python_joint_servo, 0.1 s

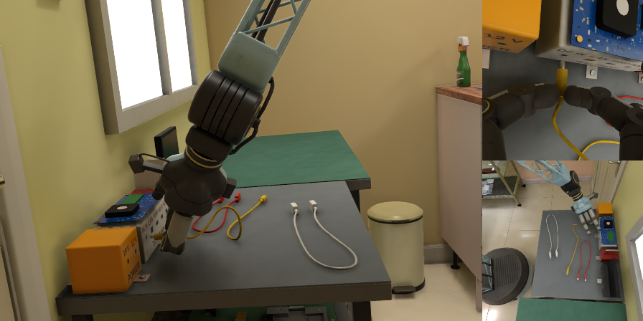R joints -2 76 7 68 107 -43 -17, 949 -62 845, 32 -54 -78, -26 -84 47, 4, tips 0 -16 159, 30 94 177, 0 11 161, -30 94 177. Torso joints 679. Camera 1006 782 1126, -22 -96 -20, -97 24 -10
arm.servo_j([-0.039, 1.319, 0.123, 1.184, 1.864, -0.745, -0.302])
arm.gripper.move(0.004)
arm.move_thumb(0.000, -0.016, 0.159)
arm.move_index(0.030, 0.094, 0.177)
arm.move_middle(0.000, 0.011, 0.161)
arm.move_ring(-0.030, 0.094, 0.177)
torso.move(0.679)

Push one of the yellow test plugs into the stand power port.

arm.servo_j([-0.032, 1.323, 0.127, 1.173, 1.863, -0.737, -0.305])
arm.gripper.move(0.000)
arm.move_thumb(0.000, -0.008, 0.154)
arm.move_index(0.030, 0.093, 0.177)
arm.move_middle(0.000, -0.001, 0.154)
